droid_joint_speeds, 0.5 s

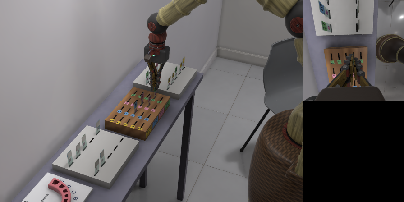R joints -4 29 28 77 0 46 76, 680 41 106, 0 0 -100, -95 -30 0, 0. Torso joints 282. Base. Camera -284 1226 1083, 52 -63 -57, -76 -65 3

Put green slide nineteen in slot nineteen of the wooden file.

[0.00, 0.01, 0.01, 0.00, 0.00, -0.03, 0.00, 1.00, 0.000, 0.000, 0.000, 0.000]
